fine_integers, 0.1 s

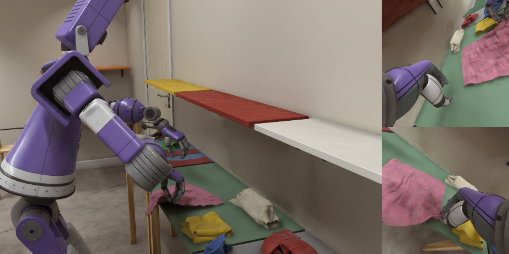R 342 -86 68, 0 1 -100, 100 2 0, 0, tips 15 41 123, 22 55 126, 4 52 124, -13 49 121. L 467 260 118, 15 0 -99, -68 73 -10, 35, tips 15 -22 124, 21 -72 126, 4 -71 126, -13 -70 121. Base. Camera 17 -1287 605, 31 93 -22, 95 -32 -2
34207,-8615,6847,-21986,-22340,-34,0,1532,4129,12337,2162,5494,12575,376,5170,12397,-1250,4851,12127,46724,26047,11833,-11045,27848,-792,3494,1520,-2150,12440,2084,-7154,12554,448,-7134,12572,-1268,-6990,12142,0,0,0

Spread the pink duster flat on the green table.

33885,-8750,6471,-21888,-22434,-39,0,1565,4801,12143,2042,4918,12331,383,5103,12359,-1250,4843,12128,46728,24521,10662,-12693,27354,-758,2798,1529,-2459,12441,2082,-6778,12504,450,-6781,12574,-1270,-6748,12145,-13,6,0
